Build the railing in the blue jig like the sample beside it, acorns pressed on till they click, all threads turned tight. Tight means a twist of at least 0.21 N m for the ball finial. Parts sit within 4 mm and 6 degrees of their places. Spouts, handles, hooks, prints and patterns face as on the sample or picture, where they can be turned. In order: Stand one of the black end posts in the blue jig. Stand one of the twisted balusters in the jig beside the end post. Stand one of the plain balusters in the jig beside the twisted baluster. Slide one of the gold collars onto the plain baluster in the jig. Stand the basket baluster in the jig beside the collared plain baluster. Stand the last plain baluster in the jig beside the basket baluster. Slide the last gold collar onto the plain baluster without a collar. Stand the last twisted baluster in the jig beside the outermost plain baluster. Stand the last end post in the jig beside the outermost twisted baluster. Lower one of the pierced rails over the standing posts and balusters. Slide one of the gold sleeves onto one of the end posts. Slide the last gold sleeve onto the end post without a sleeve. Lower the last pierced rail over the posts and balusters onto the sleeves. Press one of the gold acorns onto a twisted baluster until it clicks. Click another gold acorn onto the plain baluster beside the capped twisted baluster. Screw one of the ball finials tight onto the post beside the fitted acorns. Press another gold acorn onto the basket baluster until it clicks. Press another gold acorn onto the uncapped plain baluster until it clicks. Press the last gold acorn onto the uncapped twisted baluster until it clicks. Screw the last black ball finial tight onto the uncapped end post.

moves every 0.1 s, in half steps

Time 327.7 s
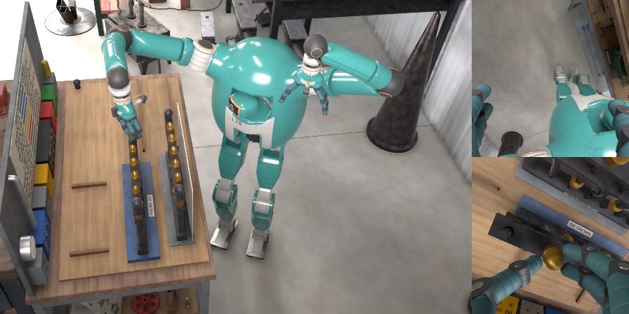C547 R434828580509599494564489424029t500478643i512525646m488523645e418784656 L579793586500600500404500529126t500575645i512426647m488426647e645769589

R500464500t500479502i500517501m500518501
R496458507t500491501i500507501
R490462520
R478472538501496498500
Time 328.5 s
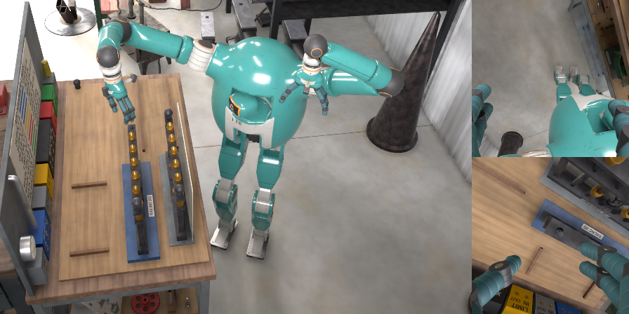C547 R424819597510599494568489428066t500458645i512541647m488541646e415785671 L579793586500600500404500529126t500575645i512426647m488426647e645769589

R448520588506490501500
R449524586508490502500
R449526586509490500500
R449528586511490501500
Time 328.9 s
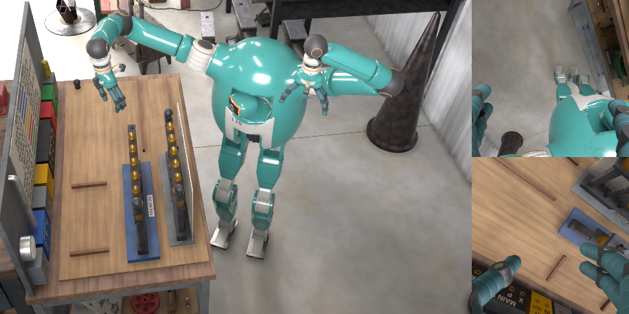C547 R413824616510600499573492433066t500458645i512541647m488541646e414789688 L579793586500600500404500529126t500575645i512426647m488426647e645769589

R449530586510490503500
R450532584510490503500
R450534584506490501500e513518558
R450538584504492502500e517522563
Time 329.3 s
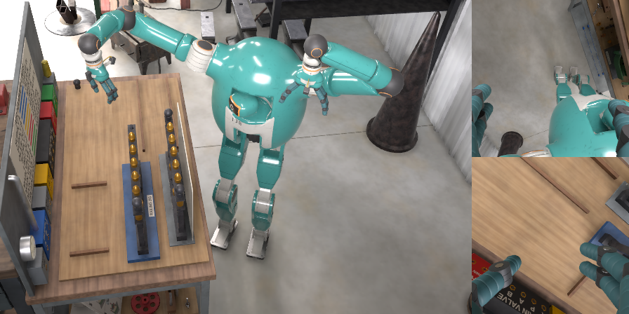C547 R403830633508600506578497437066t500458645i512541647m488541646e417792701 L579793586500600500404500529126t500575645i512426647m488426647e645769589

R453540584501494503500e521522565
R452542585498494504500
R453540584498494504500
R452542585499496502500
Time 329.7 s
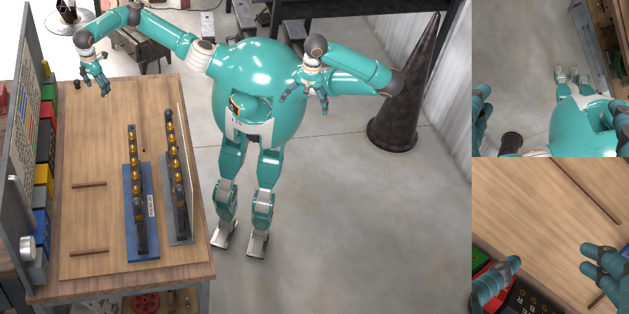C547 R391841653506600505581498442066t500458645i512541647m488541646e422796715 L579793586500600500404500529126t500575645i512426647m488426647e645769589

R451540583499496502500
R451542583498494504500e524516541
R453540584498494504500e522518536
R453540584498494504500e520514531
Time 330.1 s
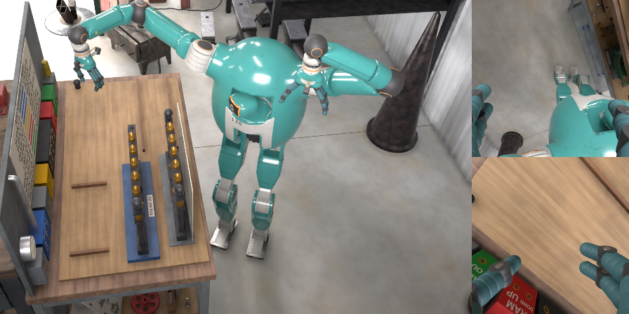C547 R380850671504600503584498445066t500458645i512541647m488541646e428799724 L579793586500600500404500529126t500575645i512426647m488426647e645769589

R453542584499494502500e518510523
R453540584499494502500e513510518
R453542584501494503500e509512514
R452542585498494504500e505516512
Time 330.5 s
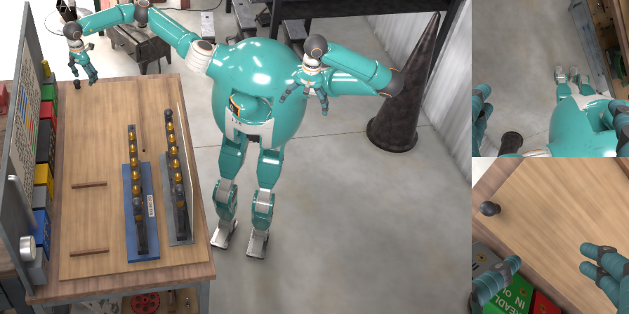C547 R369859690503600502586499449066t500458645i512541647m488541646e431801728 L579793586500600500404500529126t500575645i512426647m488426647e645769589

R453542584498494504500
R454540582498496504500
R455540580499494502500
R459540571499494502500
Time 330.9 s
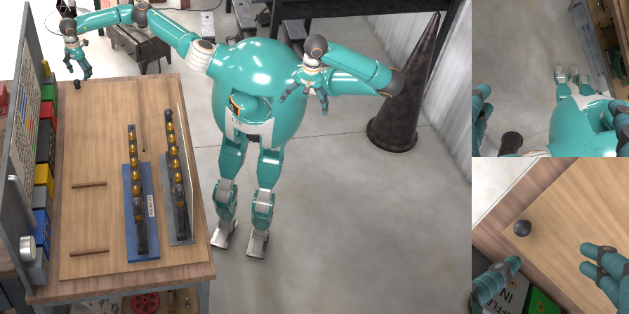C547 R360867706502600501588499452066t500458645i512541647m488541646e429804728 L579793586500600500404500529126t500575645i512426647m488426647e645769589

R466538557
R478530538501498503500
R487522520501498503500
R495512509e498514499
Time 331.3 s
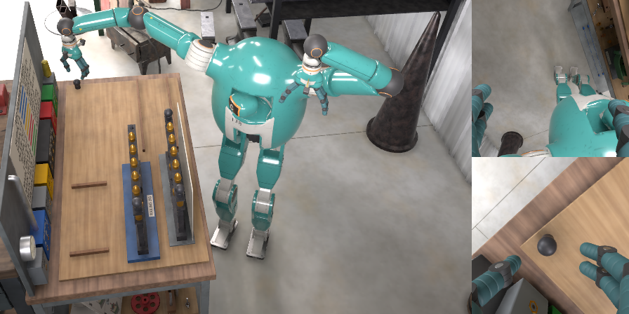C547 R353875717500600500589500454066t500458645i512541647m488541646e427807725 L579793586500600500404500529126t500575645i512426647m488426647e645769589

hold
R500502500
hold
hold
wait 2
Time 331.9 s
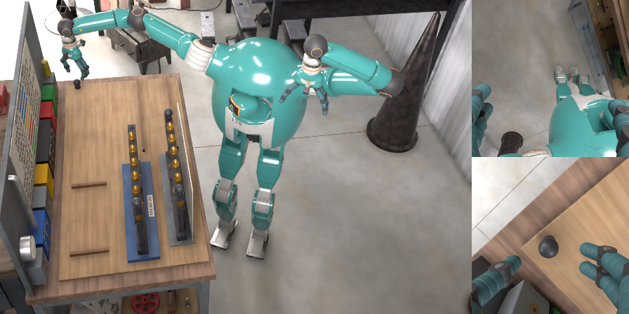C547 R353876717500600500589500454066t500458645i512541647m488541646e427808725 L579793586500600500404500529126t500575645i512426647m488426647e645769589

R501498498
hold
R500498500
hold
hold
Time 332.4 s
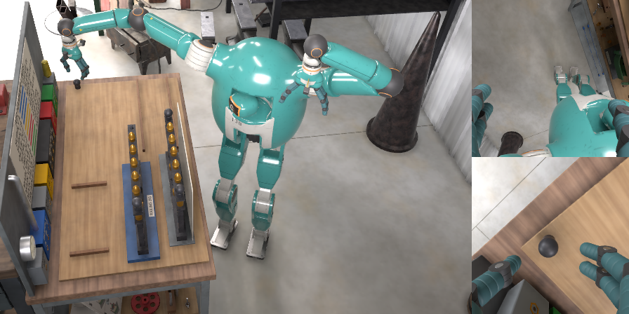C547 R353875717500600500589500454066t500458645i512541647m488541646e427808725 L579793586500600500404500529126t500575645i512426647m488426647e645769589

R496524498t500504500i500496499m500496500
R493546496t500512500i500488499m500488500
R494550499t500512500i500488500m500488500
R497544501t500512500i500488500m500488500
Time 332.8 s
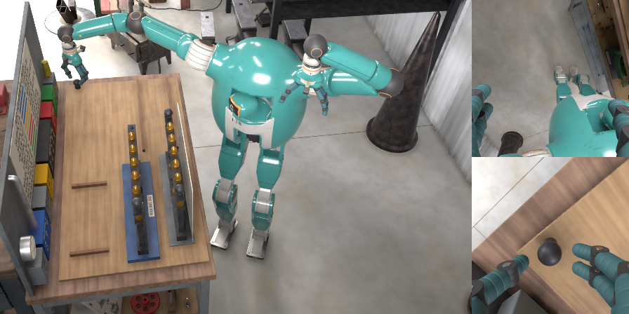C547 R352884717500600500589500454045t500469645i512531646m488531646e425811723 L579793586500600500404500529126t500575645i512426647m488426647e645769589

R500530500t500512500i500489500m500488500
R500516500t500512500i500488500m500489500
R502508501t500507500i500492500
Rt500510496i500494498m500494498
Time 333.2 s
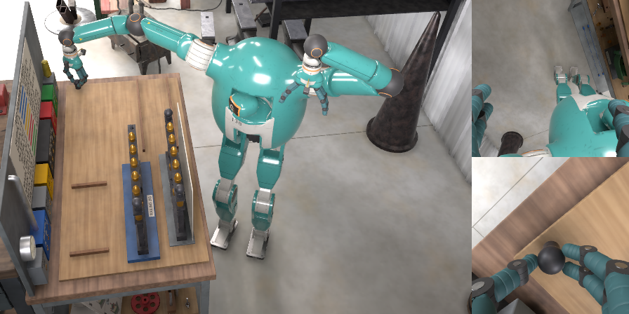C547 R352887716500600500589500454026t500478646i512521647m488520647e425813722 L579793586500600500404500529126t500575645i512426647m488426647e645769589

Rt500525488i500483493m500483493
Rt500538475i500471485m500472485
R500500500t500539473i500467483m500469484
Rt500540473i500465482m500466483
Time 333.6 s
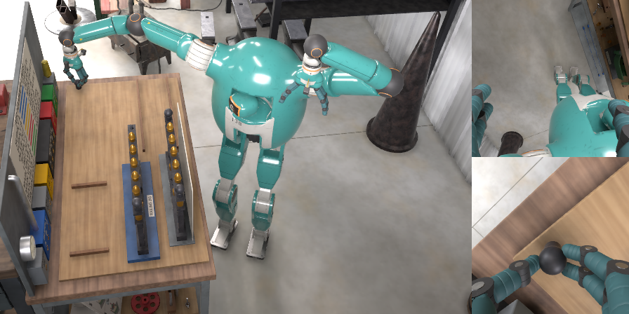C547 R352888716500600500589500454021t500482643i512520646m488519645e425813722 L579793586500600500404500529126t500575645i512426647m488426647e645769589

hold
R500496500t500535479i500468485m500470486
R500488500t500531483i500472488m500475489
R500478500t500529485i500474489m500477490
R500460500
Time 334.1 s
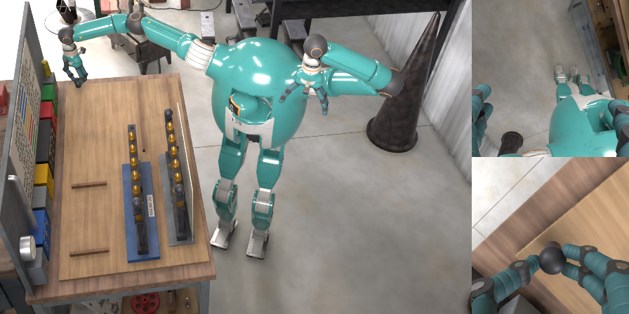C547 R352885717500600500589500454021t500482644i512520646m488519645e425812723 L579793586500600500404500529126t500575645i512426647m488426647e645769589

R500446500
R501444498t500533481i500471486m500473488e502484505
R501454498t500537478i500468484m500470486e503488504
R500474500t500540474i500465482m500467484
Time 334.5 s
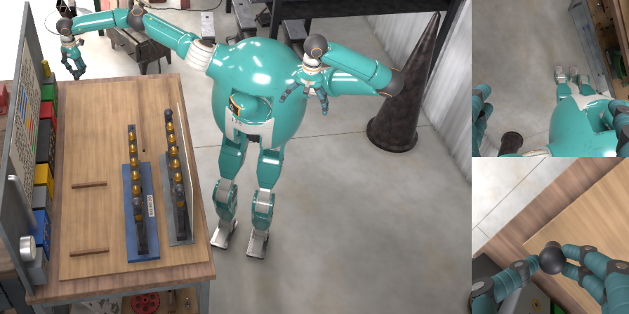C547 R352874717500600500589500454021t500482644i512520646m488519645e426808724 L579793586500600500404500529126t500575645i512426647m488426647e645769589

hold
Rt500539474m500467483
hold
R501498498
R504498488498498499500
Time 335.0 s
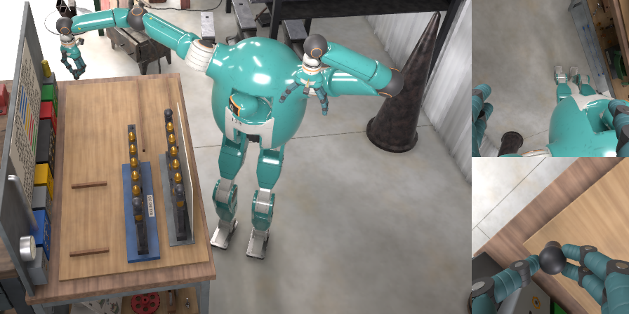C547 R352873716500600500589500455020t500482644i512520646m488519645e426807724 L579793586500600500404500529126t500575645i512426647m488426647e645769589

R509498478496494498500
R518496455496488498500
R527494435495484497500
R531492417491482495500
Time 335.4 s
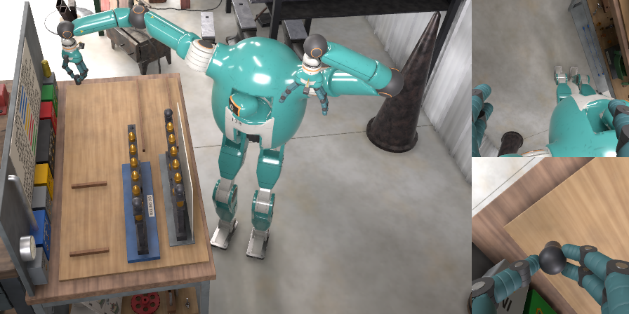C547 R357872705502600496593497463020t500482644i512520646m488519645e427806725 L579793586500600500404500529126t500575645i512426647m488426647e645769589

R537492406491478495500e503504504
R539492401491476495500e499496497
R539490401489478495500e494482490
R539488403491476495500e489484486
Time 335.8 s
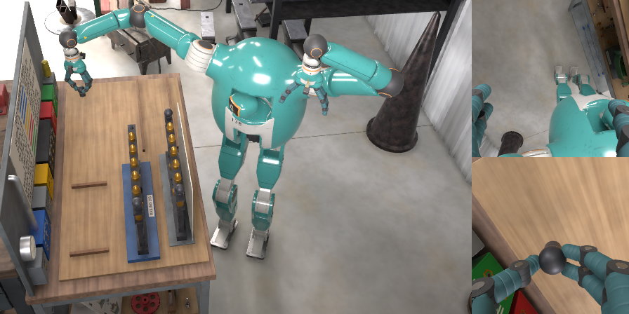C547 R366870683507599490598492480020t500482644i512520646m488519645e427805725 L579793586500600500404500529126t500575645i512426647m488426647e645769589

R541482402493474496500e487492482
R543474407494472495500e486494479
R543466407496468495500e482492473
R543460412497466496500e483490471
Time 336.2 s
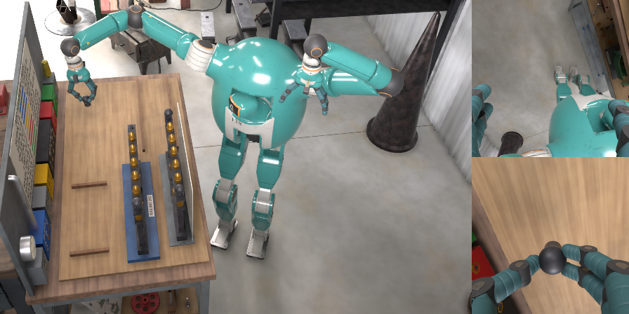C547 R375865663512599489599489503020t500482644i512520646m488518645e424803720 L579793586500600500404500529126t500575645i512426647m488426647e645769589

R545456413498466499500
R547454412498466499500t500539475i500464481
R546456414499466497500
R545456413497464496500
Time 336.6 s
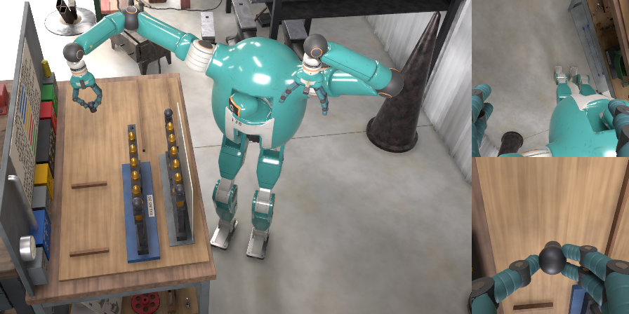C547 R386855644515599492595488530020t500482644i512520646m488518645e420799712 L579793586500600500404500529126t500575645i512426647m488426647e645769589

R545454413497464496500
R546456414499466497500
R546456414499466497500
R546454414498466499500
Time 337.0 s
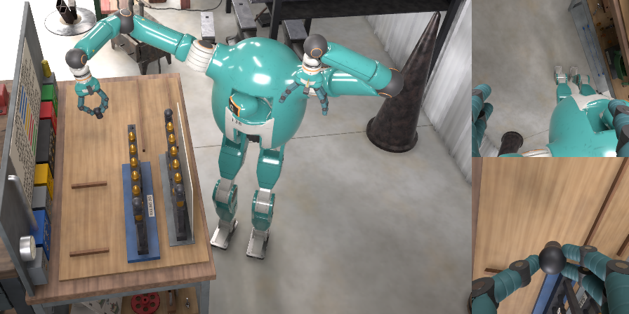C547 R396845625518598496583487554020t500482644i512520646m488518645e415794698 L579793586500600500404500529126t500575645i512426647m488426647e645769589

R547454416498466499500
R554452422499466502500
R559450429499468506500e501470440
R568446438497468510500e505470451
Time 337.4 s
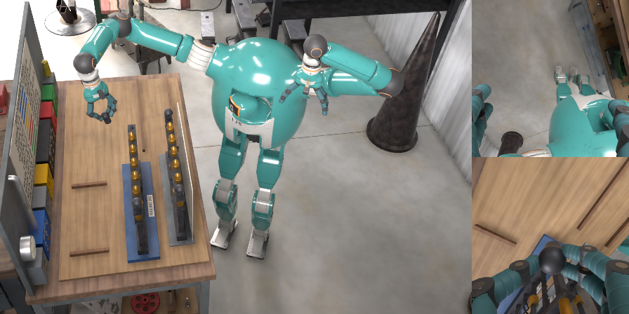C547 R408834609516599499567490573020t500482644i512520646m488518645e414788683 L579793586500600500404500529126t500575645i512426647m488426647e645769589

R575440446495468513500e509466455
R576442452496470516500e511466452
R578438452496470516500e515464454
R576444456499470515500e519462449
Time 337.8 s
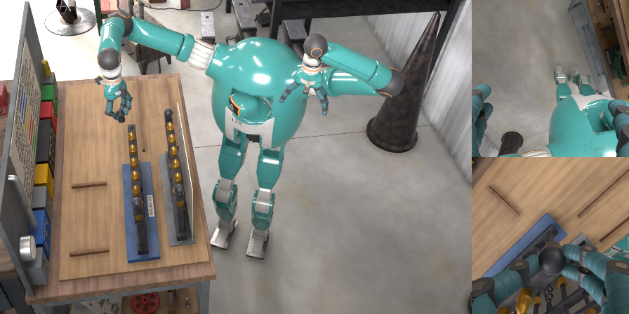C547 R425821599504600499549499587020t500482644i512520646m488518645e417781673 L579793586500600500404500529126t500575645i512426647m488426647e645769589

R573450459497472514500
R558464465498478513500
R543478473497484510500
R523496485498490504500
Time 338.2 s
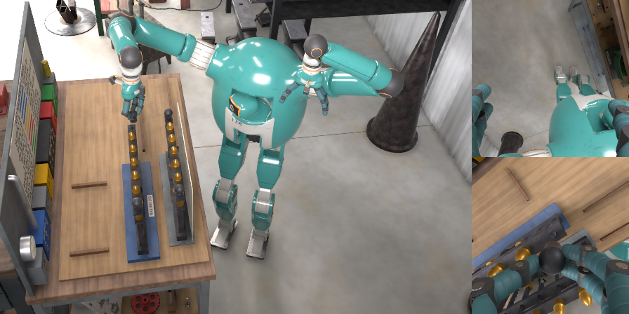C547 R436815592495600498535504594020t500482644i512520646m488518645e421774664 L579793586500600500404500529126t500575645i512426647m488426647e645769589

R509506496499496502500
R503506499
hold
hold
hold
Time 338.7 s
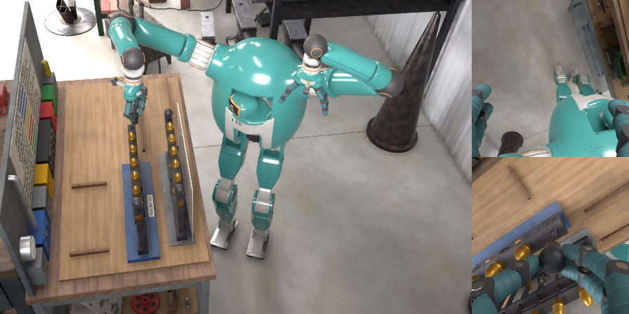C547 R437816591494600498534504594020t500482644i512520646m488518645e421774663 L579793586500600500404500529126t500575645i512426647m488426647e645769589

R491506504
R483514507
R481518511499500497500
R482516509
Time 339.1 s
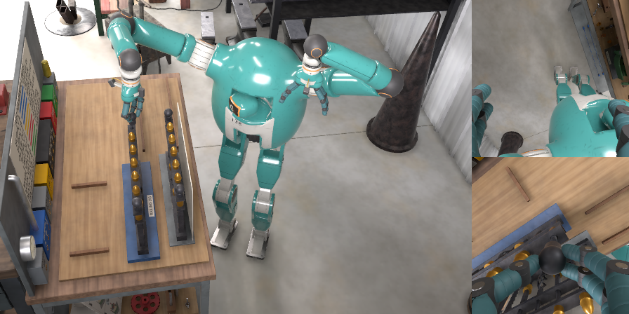C547 R434819593495600497534504594020t500482644i512520646m488518645e419776665 L579793586500600500404500529126t500575645i512426647m488426647e645769589

R488514505
R497512501
R500512500
R500512500
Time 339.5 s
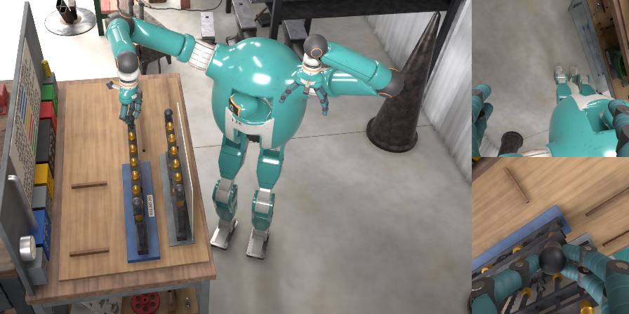C547 R433822593496600497534504594020t500482644i512520646m488518645e419777666 L579793586500600500404500529126t500575645i512426647m488426647e645769589

R500510500
R500508500
hold
Rt500538476i500464480
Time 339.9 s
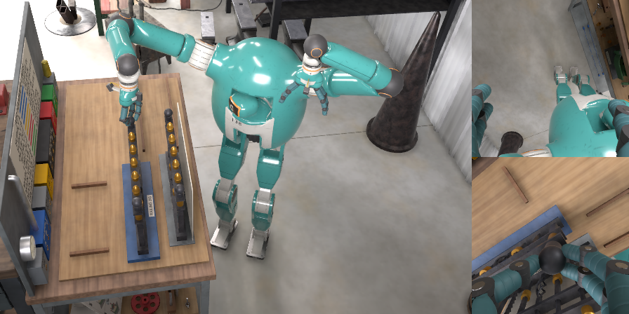C547 R433824593496600497534504594020t500482644i512520646m488518645e418778667 L579793586500600500404500529126t500575645i512426647m488426647e645769589

hold
hold
R502498501500468500500
R502498501500432500500
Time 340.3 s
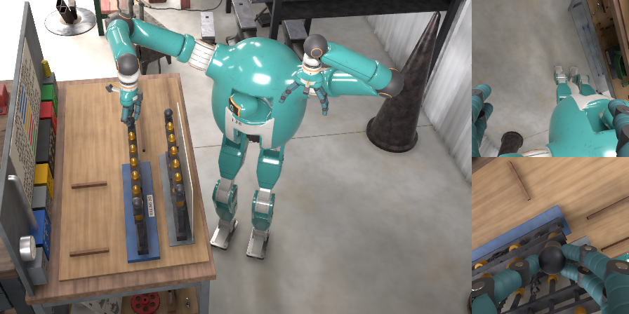C547 R433824593496600496518504598020t500482644i512520645m488518645e418778667 L579793586500600500404500529126t500575645i512426647m488426647e645769589

R501500503502410501500e498502508
R501500503502400501500
R502498501500396500500
R501500503500396500500
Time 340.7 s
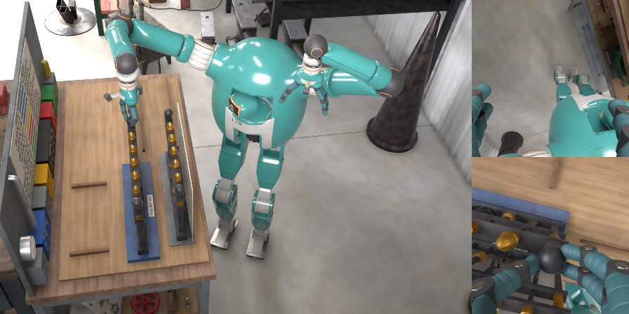C547 R433824594499600495446504584020t500482644i512520645m488518645e417779668 L579793586500600500404500529126t500575645i512426647m488426647e645769589

R499500502500396500500
R499500502500398500500e499502502
R499498502500406500500
R501498503500420500500
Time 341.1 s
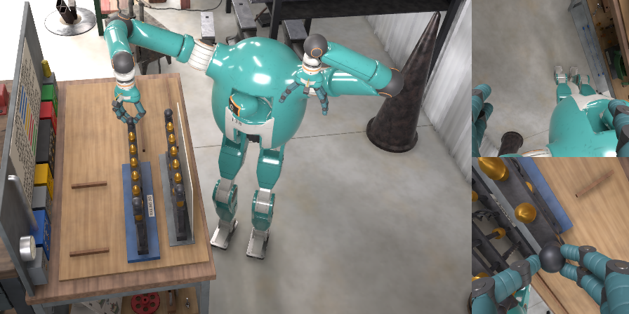C547 R433823594503600495404505528016t500483643i512518644m488516645e417781669 L579793586500600500404500529126t500575645i512426647m488426647e645769589

R500506500502452501500
R501514498502482501500t500536478
hold
R499514497
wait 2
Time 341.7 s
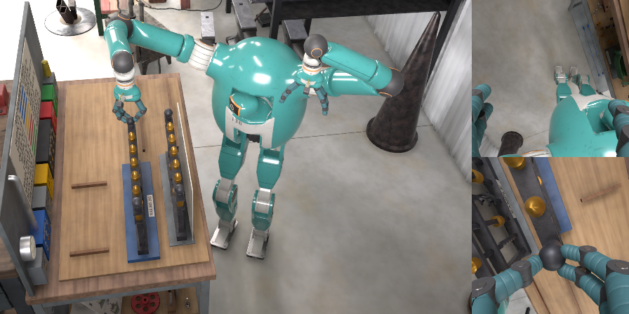C547 R433823595504600496401504515015t500484643i512519645m488515644e417781668 L580793586500600500404500529126t500575645i512426647m488426647e645769589

R500514496500530500500t500531483i500469485m500475487
R500514496500564500500t500526488i500473488m500479490
R500514496500586500500t500522491i500476490m500481492e503494504
R500514496500598500500t500520492i500477490m500483492
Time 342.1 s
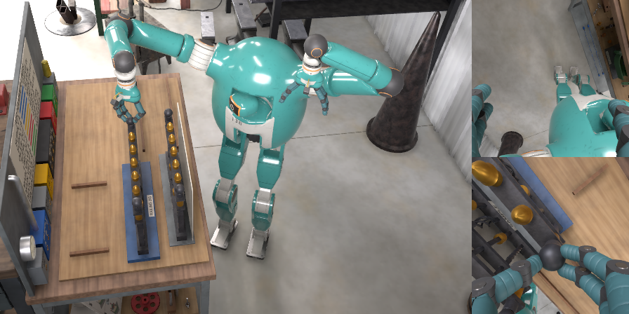C547 R433823594502600494415505552016t500484643i512518645m488515645e417780669 L580793586500600500404500529126t500575645i512426647m488426647e645769589

R498516495500604500500t500518493i500478491m500485493
R498516495501604498500t500516494i500481492m500487494
R497516496501604498500t500515495m500488495
R496516495503606499500t500514495i500482493m500489495e505492489
